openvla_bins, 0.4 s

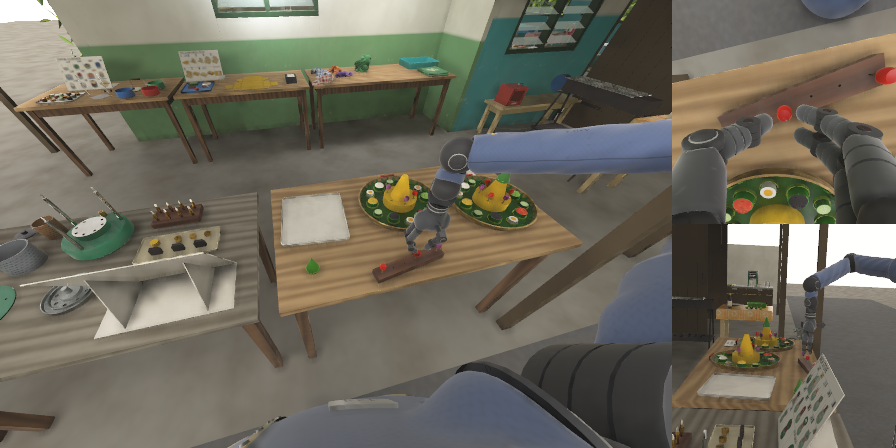R 310 79 833, 1 70 72, -100 -2 3, 26, tips 0 -25 177, 15 24 178, -15 24 178. Base. Camera 1548, 0 -69 -72

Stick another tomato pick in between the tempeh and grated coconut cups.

128 138 141 128 128 128 44 128 128 128 128 128 128 128 128 128 128 128 128
